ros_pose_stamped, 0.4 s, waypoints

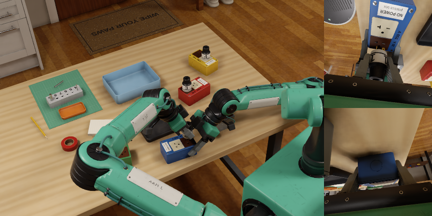R 535 -19 24, 23 65 -72, -94 34 0, 70. L 529 -17 99, -17 -47 -87, 94 -34 0, 34. Base. Camera -294 754 1242, 57 -46 -67, -66 -75 -5
right_pose: {position: {x: 0.5350, y: -0.0187, z: 0.0244}, orientation: {x: -0.533, y: 0.758, z: 0.216, w: 0.307}}
right_gripper: {position: 0.0698}
left_pose: {position: {x: 0.5292, y: -0.0170, z: 0.0994}, orientation: {x: 0.791, y: 0.555, z: -0.211, w: 0.147}}
left_gripper: {position: 0.0345}
base: {forward: 0.0000, left: 0.0000, turn_left: 0.000}

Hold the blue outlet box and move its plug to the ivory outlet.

right_pose: {position: {x: 0.5351, y: -0.0197, z: 0.0189}, orientation: {x: -0.534, y: 0.761, z: 0.212, w: 0.301}}
right_gripper: {position: 0.0597}
left_pose: {position: {x: 0.5398, y: 0.0119, z: 0.0966}, orientation: {x: 0.792, y: 0.556, z: -0.209, w: 0.143}}
left_gripper: {position: 0.0245}
